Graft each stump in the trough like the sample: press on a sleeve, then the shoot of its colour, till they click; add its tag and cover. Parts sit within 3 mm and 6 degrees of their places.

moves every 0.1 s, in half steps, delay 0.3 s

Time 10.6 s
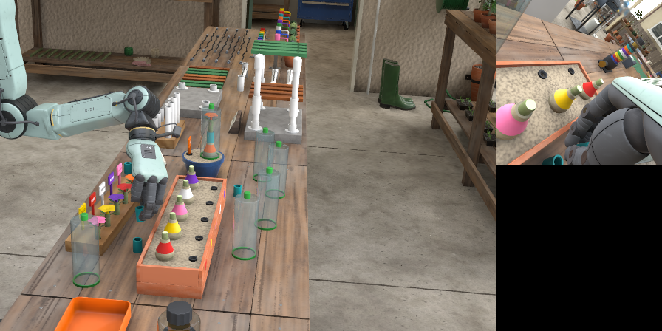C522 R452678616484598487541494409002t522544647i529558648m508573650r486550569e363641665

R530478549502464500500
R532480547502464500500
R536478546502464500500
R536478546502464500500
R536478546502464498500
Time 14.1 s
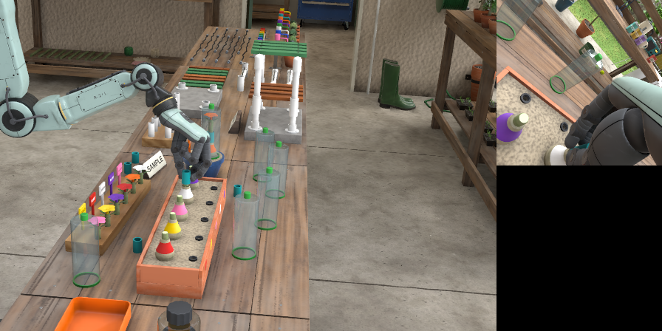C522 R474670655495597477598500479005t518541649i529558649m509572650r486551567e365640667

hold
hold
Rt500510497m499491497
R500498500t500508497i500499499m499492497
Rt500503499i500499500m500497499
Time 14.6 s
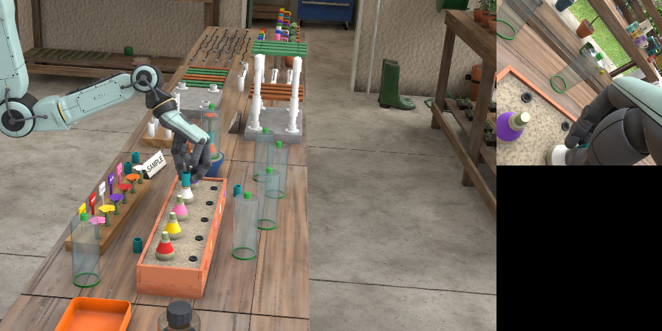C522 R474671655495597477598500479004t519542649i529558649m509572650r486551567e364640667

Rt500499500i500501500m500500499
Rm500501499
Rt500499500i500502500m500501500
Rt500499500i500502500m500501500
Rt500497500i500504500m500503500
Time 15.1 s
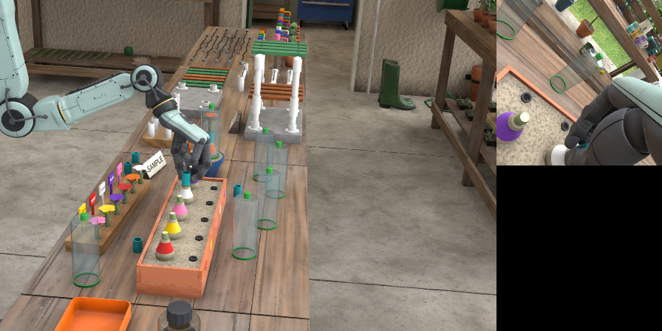C522 R474671655495597477598500479006t519540649i529558648m509573650r486551567e364640667

Rt500494500i501510501m500506500r500499504
Rt500493500i501517502m500507500r500499506
Rt500496500m500504500r500499507
Ri501509501m500500499r500499507
Rr500499506
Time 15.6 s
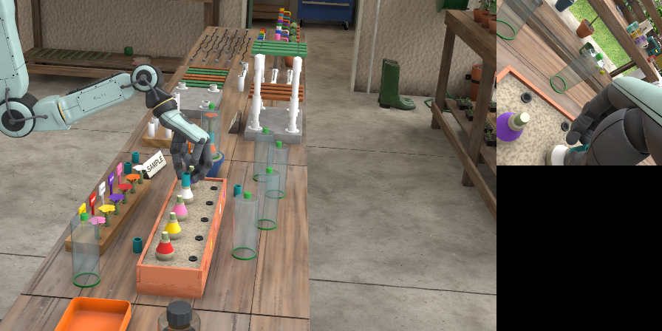C522 R474671655495597477598500479014t519537649i529563648m509577650r486551568e364640667

R500496500m500498500r500499504
R500482500r500499502
R500464500
R500452498498500500500
R497450496496500499500
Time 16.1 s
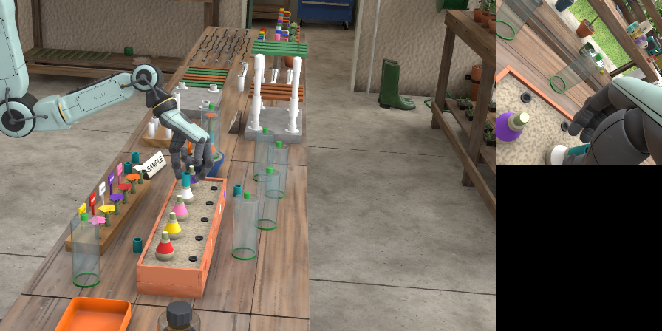C522 R474670655495597477598500479027t519533649i531578650m509580650r486549578e364640667

R492466491493500495500
R489484488489500494500t500503500i500497500m500498500
R487498486487500494500t500506500i500494500m500495500
R489506486487500494500t500506500i500494500m500494500
R491516487489500496500t500505500i500494500m500494500
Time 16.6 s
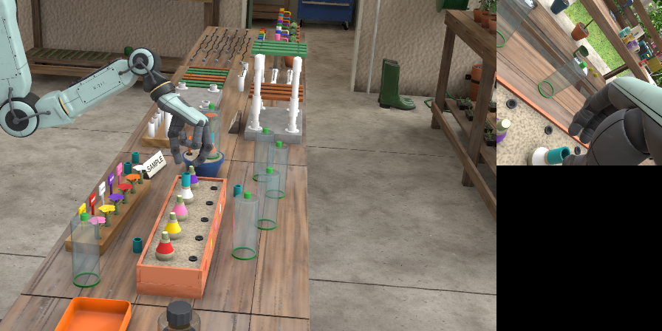C522 R473659654497596474598498479026t519533649i531578650m509579650r486548579e366640668

R492524491493500497500t500505500i500494500m500494500
R497518496t500505500i500494500m500494500
Rt500505500i500493500m500494500
R500500500t500505500i500494500m500494500
Rt500505500m500495500
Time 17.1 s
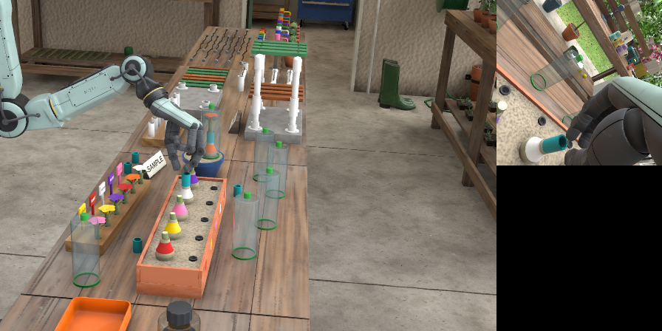C522 R470662650501593464597491480008t519541649i531569650m509570650r486548579e360641668

R500502500t500502499i499497499m500499499
R500508500t501508497i499496498m499496498r500500499
R498518500t501516494i498493496m499492496r500500497
R498522500t503523491i497489496m499488495r500500496
R498522500t502516494i498492497m499493496
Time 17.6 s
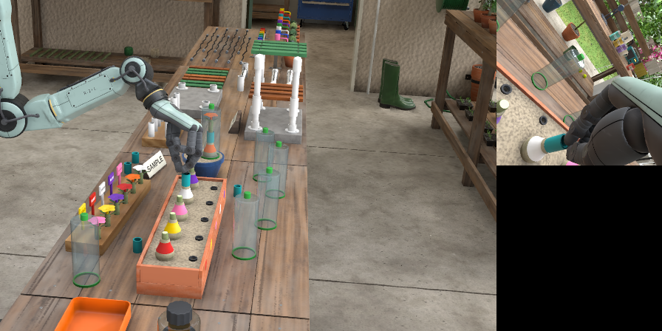C522 R470663650501593464597491480000t520548649i531561650m509563650r486548579e359641667

R496526501500500500500t501508497i499496499m499495497r500500497
R496532501t501503499i500499500m499497499r500500497
R495534503t501501500m500497499r500501498
Rr500501500
hold
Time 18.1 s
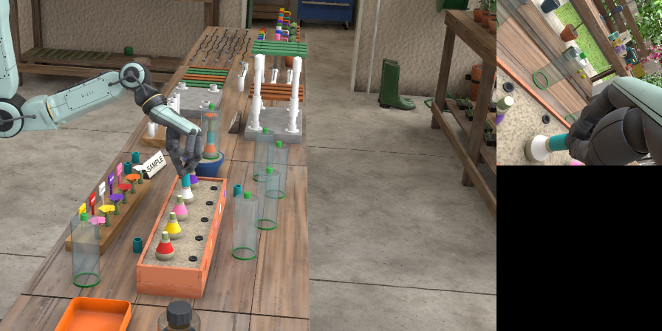C522 R470666650503593464597489479000t519553647i530557648m508562649r486548574e357641667

Rr500500502
hold
R494536501
R494540501
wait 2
R494546501
R492548502
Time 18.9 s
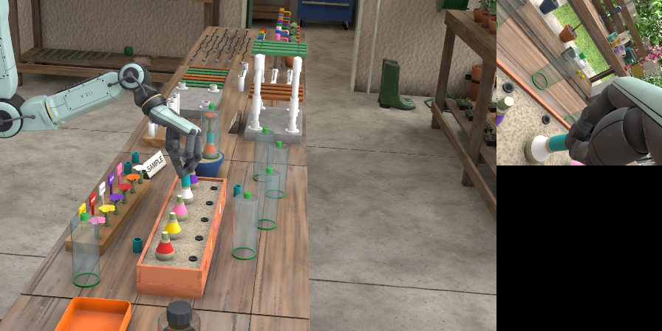C522 R470666650503593464597488479000t518552647i529557649m508562650r486549575e357641667

hold
R492548502
hold
hold
R493552504
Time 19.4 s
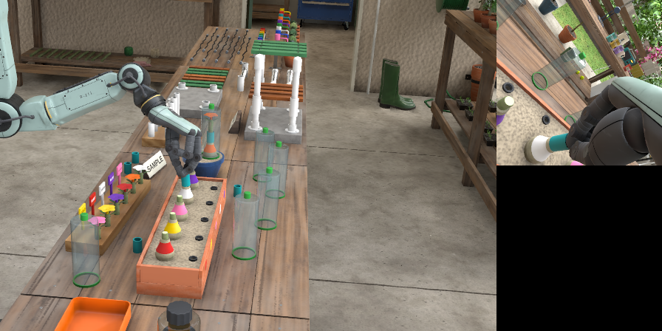C522 R470666650504593464597488479000t518552647i530557649m508562650r486549575e357641667

R493556504
hold
R490556502
R492556502500500508500t503504499i500499500
Rt503506499i500498500m499496498r500500499
hold
Rt503507498i500497499m500495498
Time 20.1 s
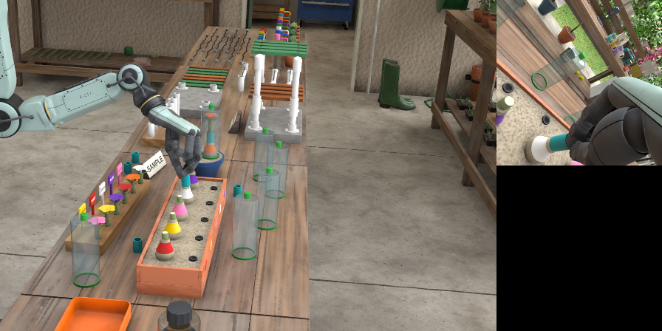C522 R470666650505593463597487479000t517551647i529557649m508562650r486549575e356641667

R491560504t504508497m500494497r500500499
R491564504t504509497
R489564504t504510497i499497499m499493497r500501498
Rt504511496i499496498
Rt504512496m500492496
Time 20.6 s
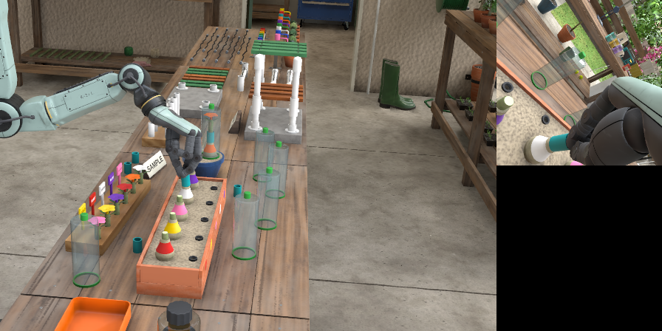C522 R470666650504593463597487479000t517552647i530556649m508562650r486549574e357641667

Rt505513496i499495498m500492496r500500499
R490560502
R496536501t504514495i499494497m499491495r500500498
R504512499t504515494i498493497m499490495
R504492501
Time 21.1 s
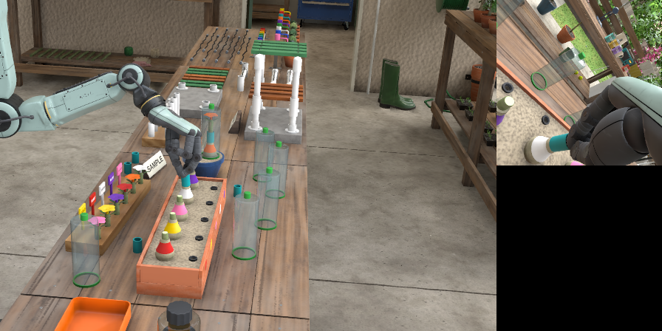C522 R470666650505593463597487479000t517553647i529557649m508562650r486550572e356641667

R502478502502500502500t503513495i498495498m499491496r500501499
R502474500514498497500t502504498i500502500m499497497r500500502
R502482498528498497500t501489501i502515502m500509499r500499506
R502492500534498497500t501479502i503522501m500517500r500499507
R504496499532498498500t502479503i502518502m500516501r500499507
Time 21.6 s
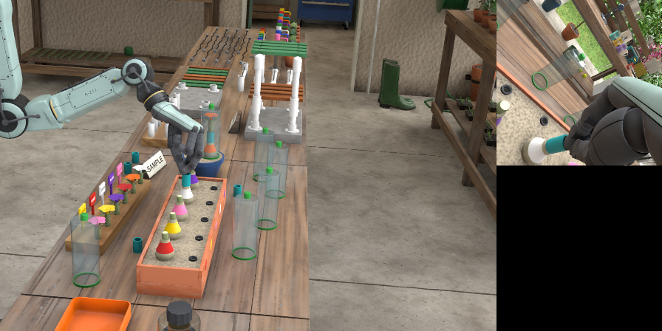C522 R471663650501594465597491479000t518554647i529556649m508563650r486551569e359641668

R504500499530498496500i500512500r500499505
R504502499528498497500
R502502500518498498500t500498500
R500502500506500499500
hold
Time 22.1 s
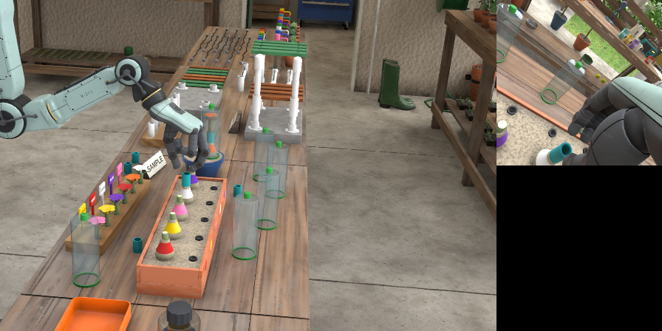C522 R472661651504600492598494479027t520533649i532578651m508580650r486549579e361641666

hold
R500516502
R500530500
R500536500
R500534500t500502500i500498500m500498500
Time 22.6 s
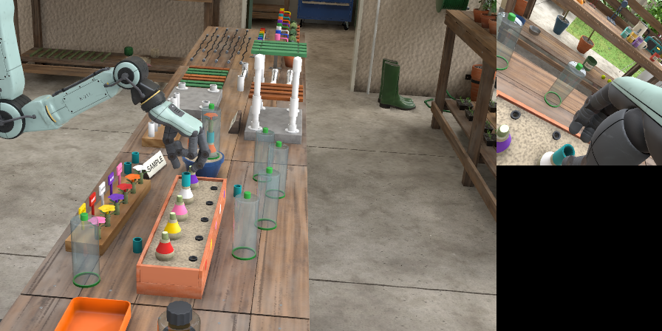C522 R472662652505600499598495479030t520532649i531581650m508581650r486548580e361641665

R500524500t500506500i500495500m500495500
R500510500i500495500
Rt500505500i500495500m500495500
Rt500504500i500495500m500495500
Rt500504500i500495500m500495500
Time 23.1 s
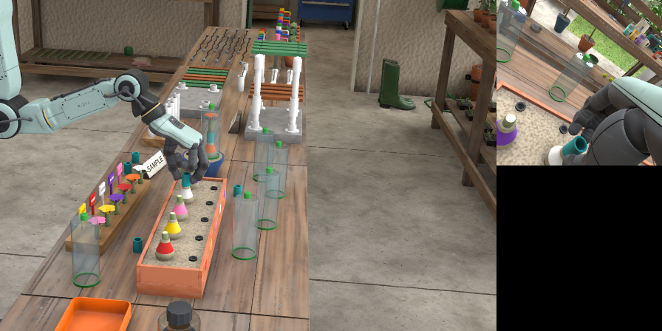C522 R472670652505600499598495479023t520535649i531578650m508577650r486548580e358641666

Rt500499500i500494500m500495500
Ri500494500m500500499
Rt500503499i500499499m500499499
R498504500t501518495i498495497m500493497r500500498
R498508500t503530490i497490496m499487495r500500496
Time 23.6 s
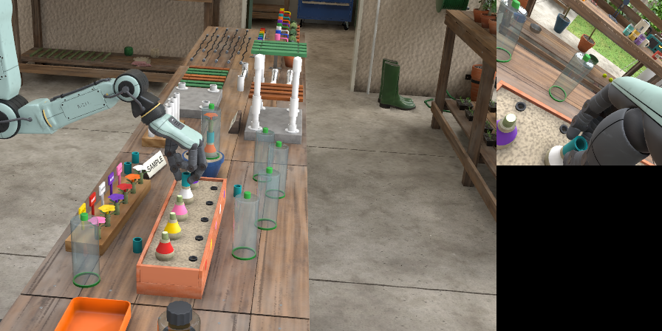C522 R472670652505600499598495479015t520538649i531571650m508572651r486548580e358641666

R498514500t503533487i497485494m499484493
R498520500t503533486i497483493m499484492r500500496
R496526499t504536483i497481492m499482491r500500497
R496532499t504540481i496480491m499480490r500500497
R496538501t505542479i496479491m500480490r500501497
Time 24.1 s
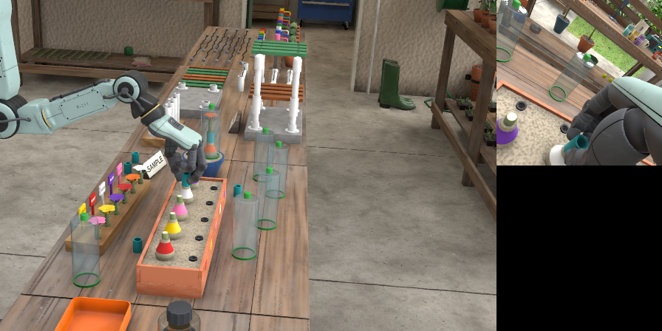C522 R472670652506600499598494479010t520541648i531570650m507571650r486549576e357641666

Rt503539480m501479489r500501497
R498514498r500501497
hold
R500516498498500502500m501478489r500501497
hold
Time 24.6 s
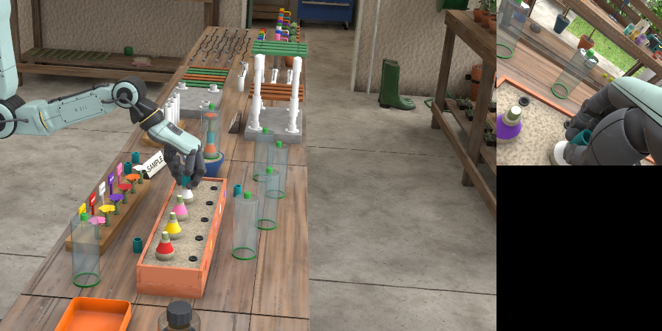C522 R471673652506600499598494479006t524545647i532568649m506572650r486550571e356641666

R500514498
R500516498
R499520496
R499526496
R499532496
R499538494
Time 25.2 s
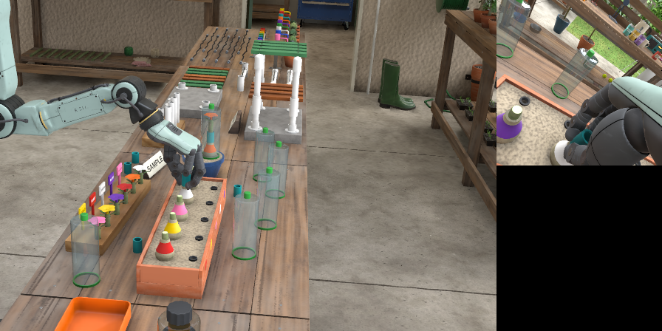C522 R471674652506600499598493479005t524545647i532568649m505571649r486551568e355641666

R499538494
hold
hold
R500518498
R500504500t500529487i496486494m502483492r500501500
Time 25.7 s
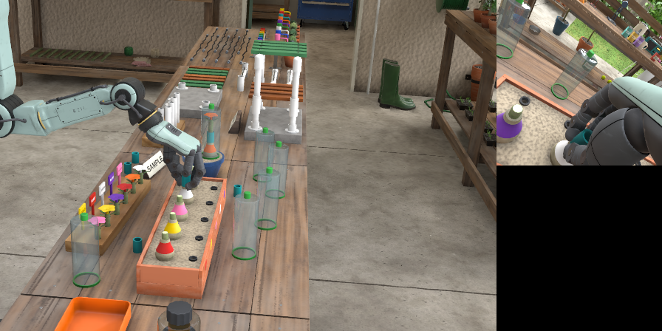C522 R471674652508600498598492479005t525545647i532568649m505571649r486551568e355641666

R502502500t500510496i498495498m501494497
R500502500t500499500i499500500m500500499r500499500
Ri500501500r500499500
Rt500499500m499500500
Ri500500499m500501500
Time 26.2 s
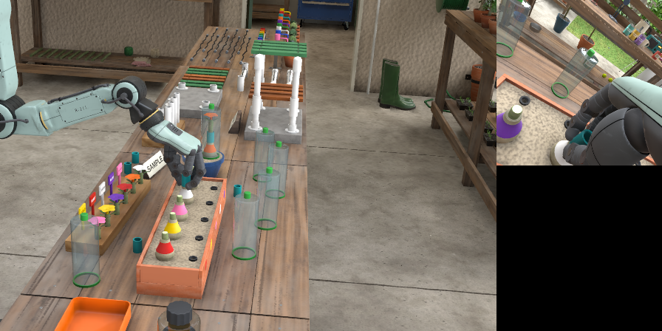C522 R471674652506600498598494479005t525545647i533568649m505572650r486551567e355641666

Rt500498500i500502500m500502500
Rt498492500i500508500m501508500r500499503
Rt496488501i499512500m502511500r500499506
Rt496491501i498509500m503508500r500499509
Rt497496501i498503501m503502500r500499507
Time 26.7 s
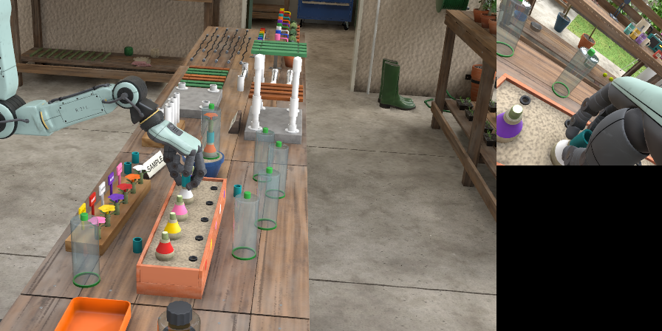C522 R471674652505600499598494479010t525543647i533570649m504574649r486550568e356641666

R502500500m502497501r500499505
R504496497t499500500r500500503
R504478497t499500500m500498500r500500502
R504458499
R504440501
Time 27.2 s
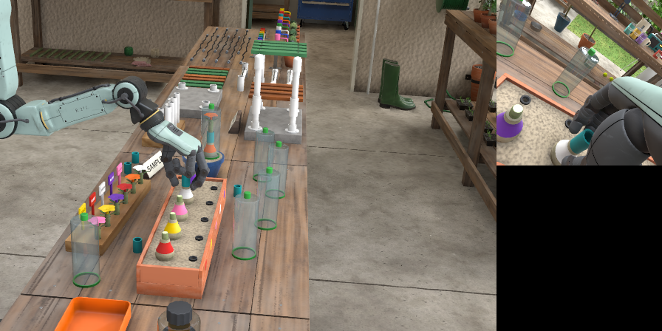C522 R471674652505600499598495479031t521531648i531581650m508583650r486548578e356641666

R505432507
R517448523500496500500
R531474541500494502500
R544502558500490502500
R554526575500488500500
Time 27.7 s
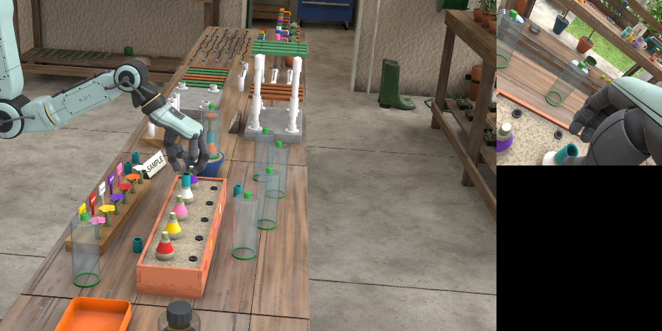C522 R473662652506600499598494479030t520531648i531581650m508581650r486548580e361641666

R559536582500488500500
R561538584502486500500
R561538582502486498500
R559538582502488498500
R559540582502488498500
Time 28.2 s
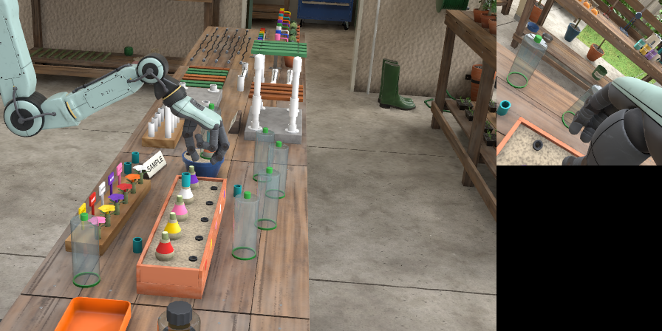C522 R485663669504600498599495488030t520531648i531581650m508581650r486548580e372639667

R558544578502488498500
R547556564502490498500
R534568546502492498500
R517566525
R505554507
